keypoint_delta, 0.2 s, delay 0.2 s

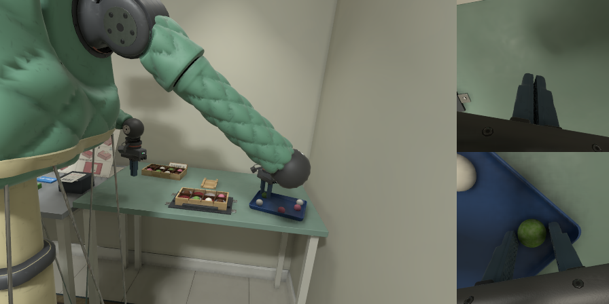R 236 514 1176, 0 100 0, -52 0 85, 39. L -396 419 1065, 0 100 0, -90 0 44, 2. Base. Camera 541, 2 26 97, 100 -9 0

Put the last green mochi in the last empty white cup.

R500503499498501505503501497 L500500500496500502504500498 B500500500
